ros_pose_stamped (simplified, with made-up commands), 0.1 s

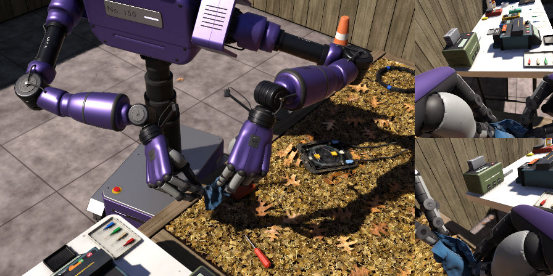R 528 467 766, -22 71 -67, 97 22 -8, 0, tips 26 70 218, 42 89 220, 11 90 220, -17 72 99, -38 72 90. L 519 573 846, 2 -34 -94, -95 -29 8, 0, tips 24 -71 219, 42 -87 220, 11 -90 219, -18 -75 98, -39 -73 89. Camera 1665 1085 2066, -69 -35 -63, -45 89 0
right_pose: {position: {x: 0.5284, y: 0.4671, z: 0.7655}, orientation: {x: -0.582, y: -0.704, z: -0.224, w: 0.341}}
right_gripper: {position: 0.0000}
right_thumb: {thumb_x: 0.0261, thumb_y: 0.0695, thumb_z: 0.2178}
right_index: {index_x: 0.0415, index_y: 0.0885, index_z: 0.2196}
right_middle: {middle_x: 0.0114, middle_y: 0.0895, middle_z: 0.2202}
right_ring: {ring_x: -0.0174, ring_y: 0.0724, ring_z: 0.0991}
right_little: {little_x: -0.0382, little_y: 0.0724, little_z: 0.0898}
left_pose: {position: {x: 0.5187, y: 0.5727, z: 0.8462}, orientation: {x: 0.795, y: -0.581, z: 0.110, w: 0.132}}
left_gripper: {position: 0.0000}
left_thumb: {thumb_x: 0.0243, thumb_y: -0.0705, thumb_z: 0.2191}
left_index: {index_x: 0.0416, index_y: -0.0873, index_z: 0.2196}
left_middle: {middle_x: 0.0107, middle_y: -0.0902, middle_z: 0.2187}
left_ring: {ring_x: -0.0178, ring_y: -0.0748, ring_z: 0.0980}
left_little: {little_x: -0.0389, little_y: -0.0733, little_z: 0.0889}

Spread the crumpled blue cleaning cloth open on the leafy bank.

right_pose: {position: {x: 0.5153, y: 0.4542, z: 0.7714}, orientation: {x: -0.584, y: -0.720, z: -0.205, w: 0.316}}
right_gripper: {position: 0.0003}
right_thumb: {thumb_x: 0.0282, thumb_y: 0.0882, thumb_z: 0.2113}
right_index: {index_x: 0.0388, index_y: 0.0794, index_z: 0.2160}
right_middle: {middle_x: 0.0103, middle_y: 0.0797, middle_z: 0.2154}
right_ring: {ring_x: -0.0174, ring_y: 0.0754, ring_z: 0.0981}
right_little: {little_x: -0.0377, little_y: 0.0726, little_z: 0.0886}
left_pose: {position: {x: 0.5154, y: 0.5716, z: 0.8382}, orientation: {x: 0.750, y: -0.637, z: 0.117, w: 0.134}}
left_thumb: {thumb_x: 0.0276, thumb_y: -0.0940, thumb_z: 0.2115}
left_index: {index_x: 0.0393, index_y: -0.0784, index_z: 0.2160}
left_middle: {middle_x: 0.0102, middle_y: -0.0833, middle_z: 0.2151}
left_ring: {ring_x: -0.0182, ring_y: -0.0753, ring_z: 0.0975}
left_little: {little_x: -0.0381, little_y: -0.0732, little_z: 0.0890}
